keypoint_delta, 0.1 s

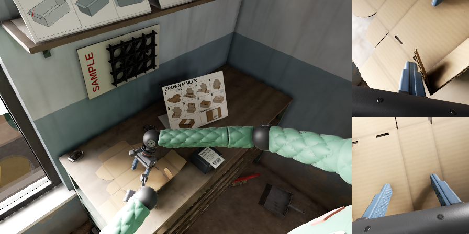R -111 1008 631, -30 91 -30, -71 0 71, 72. L -119 986 473, -32 87 38, 90 40 -16, 0. Base. Camera 1026, 5 69 72, 100 -7 0

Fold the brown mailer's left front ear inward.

R500511499504501497498502503 L503499508510502500509504498 B500500500
